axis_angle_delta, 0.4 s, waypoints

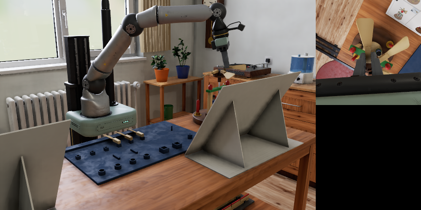R 585 358 260, 13 20 -97, 57 -82 -9, 11. Base. Camera 1387 -678 431, -75 61 -26, 63 77 -1

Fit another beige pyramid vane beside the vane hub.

position: -0.1 0.1 -0.7; gripper: 0.0
base: 0.0 0.0 0.0
